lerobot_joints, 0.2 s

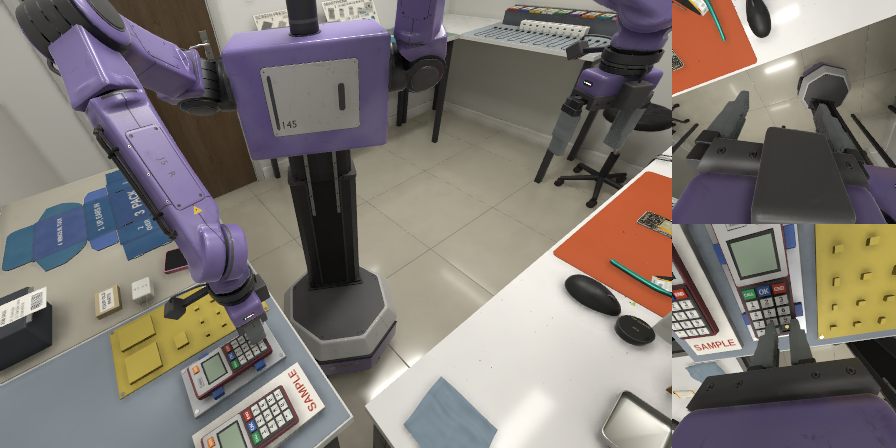R joints 129 11 22 101 128 44 90, 497 -162 41, 1 0 -100, -87 -49 -1, 19. L joints 157 -14 -53 117 51 -74 -43, 347 472 258, 0 0 -100, 0 -100 0, 94. Torso joints 779. Base. Camera 807 -6 559, -74 3 -67, 11 99 -7
{"right_j1.pos": 128.7, "right_j2.pos": 10.9, "right_j3.pos": 21.6, "right_j4.pos": 101.1, "right_j5.pos": 127.9, "right_j6.pos": 43.7, "right_j7.pos": 89.5, "right_grip.pos": 21, "left_j1.pos": 156.7, "left_j2.pos": -13.7, "left_j3.pos": -52.8, "left_j4.pos": 116.7, "left_j5.pos": 50.7, "left_j6.pos": -73.7, "left_j7.pos": -43.4, "left_grip.pos": 100, "t1.pos": 779.2, "forward.pos": 0.0, "left.pos": 0.0, "turn_left.pos": 0.0}

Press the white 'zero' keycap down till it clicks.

{"right_j1.pos": 124.6, "right_j2.pos": 10.3, "right_j3.pos": 21.3, "right_j4.pos": 98.4, "right_j5.pos": 127.7, "right_j6.pos": 42.7, "right_j7.pos": 89.5, "right_grip.pos": 21, "left_j1.pos": 156.6, "left_j2.pos": -13.6, "left_j3.pos": -52.7, "left_j4.pos": 116.8, "left_j5.pos": 50.8, "left_j6.pos": -73.4, "left_j7.pos": -43.6, "left_grip.pos": 100, "t1.pos": 778.1, "forward.pos": -0.1, "left.pos": 0.0, "turn_left.pos": 0.0}
